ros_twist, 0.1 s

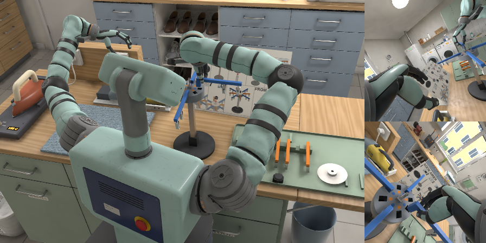R 460 43 1214, 5 -7 -100, 97 24 3, 7, tips 13 30 104, 20 49 105, 6 49 106. L 516 427 1215, 4 -54 -84, -64 64 -43, 48, tips 13 -9 104, 18 -70 105, 3 -70 105. Base. Camera -454 -434 1879, 65 41 -64, 48 -87 -7

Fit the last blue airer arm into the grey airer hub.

right_twist: {linear: {x: 0.013, y: 0.003, z: -0.027}, angular: {x: -0.14, y: -0.07, z: 0.09}}
right_gripper: {position: 0.000}
right_thumb: {thumb_x: 0.000, thumb_y: 0.000, thumb_z: 0.000}
right_index: {index_x: 0.000, index_y: 0.000, index_z: 0.000}
right_middle: {middle_x: 0.000, middle_y: 0.000, middle_z: 0.000}
left_twist: {linear: {x: 0.000, y: 0.000, z: 0.000}, angular: {x: 0.00, y: 0.00, z: 0.00}}
left_gripper: {position: 0.048}
left_thumb: {thumb_x: 0.000, thumb_y: 0.000, thumb_z: 0.000}
left_index: {index_x: 0.000, index_y: 0.000, index_z: 0.000}
left_middle: {middle_x: 0.000, middle_y: 0.000, middle_z: 0.000}
cmd_vel: {linear: {x: 0.000, y: 0.000}, angular: {z: 0.00}}
